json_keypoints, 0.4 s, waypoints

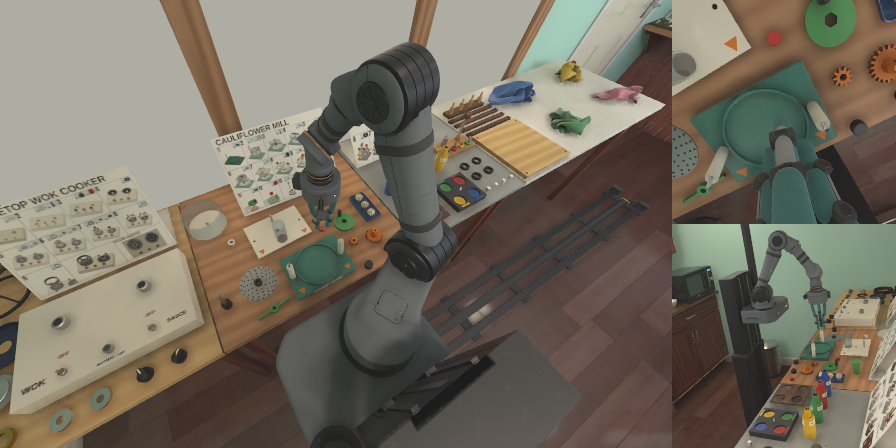R 417 -70 182, 3 1 -100, 24 -97 0, 22. Base. Head -31 55. Camera 1 131 835, 49 -29 -82, -52 -86 0
{"arm": {"points": [413.0, -71.3, 301.5, 411.5, -49.8, 181.7, 421.6, -90.3, 181.5]}, "base": [0.0, 0.0, 0.000], "head": [-0.544, 0.966]}

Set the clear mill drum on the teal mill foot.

{"arm": {"points": [495.9, 13.4, 321.6, 491.0, 33.1, 201.5, 519.1, 2.2, 202.6]}, "base": [0.0, -0.1, 0.000], "head": [-0.542, 0.966]}
